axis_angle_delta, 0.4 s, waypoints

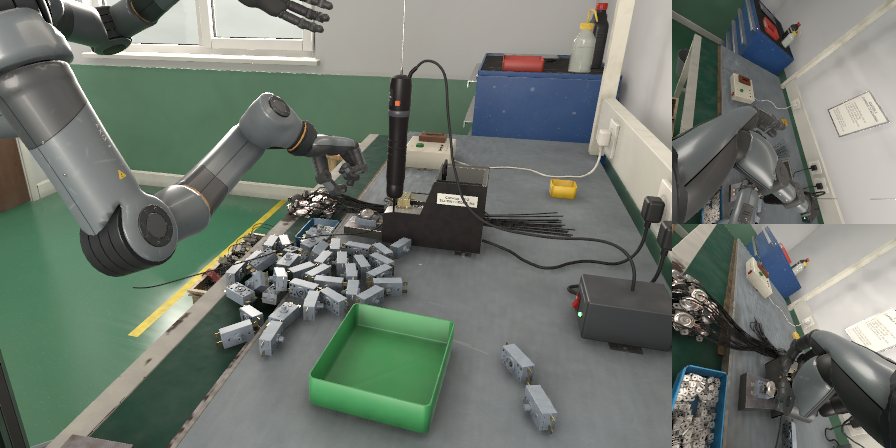R 598 -99 88, 34 -26 -90, 93 25 28, 2, tips 17 33 107, 25 60 109, 6 44 75, -13 40 66. L 578 37 431, 39 -91 -18, -82 -42 39, 96, tips 17 13 122, 29 -106 123, 6 -107 125, -18 -107 121. Camera 112 -948 431, 43 81 -39, 88 -47 0

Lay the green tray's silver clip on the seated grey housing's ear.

right position: -1.0 -0.1 0.6; rotation: -0.03 -0.58 -0.82 1.9; gripper: 1.2; thumb: 0.0 -0.8 0.0; index: 0.1 0.9 0.0; middle: 0.0 0.0 0.0; ring: 0.0 0.0 -0.1
left position: 0.0 0.0 0.0
